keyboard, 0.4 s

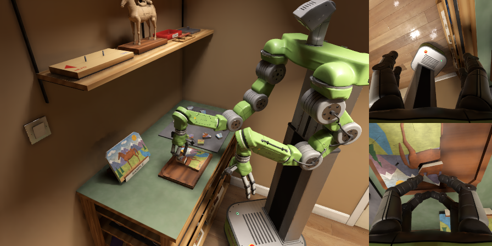R -20 810 990, -5 100 2, -49 0 -87, 29, tips 19 -22 147, 18 24 147, -18 6 141, -18 -6 141. L 248 772 737, 0 100 0, -64 0 77, 126, tips 18 74 147, 18 -74 147, -18 -74 147, -18 74 147. Base. Camera 1680, 1 52 85, 100 -1 0

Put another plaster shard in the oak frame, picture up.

R> f12 w1 x15
